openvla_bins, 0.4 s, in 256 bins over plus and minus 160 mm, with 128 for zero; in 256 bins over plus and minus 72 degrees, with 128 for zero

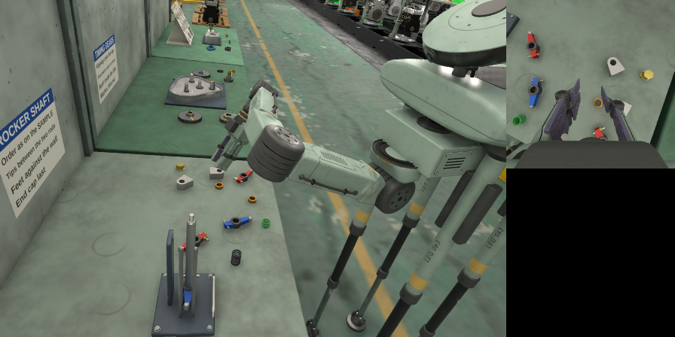R -106 -26 1033, -56 80 21, -51 -53 68, 36. Base. Camera 689, 13 -83 -55

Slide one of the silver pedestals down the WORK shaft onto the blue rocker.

126 110 189 124 142 141 77 128 128 128
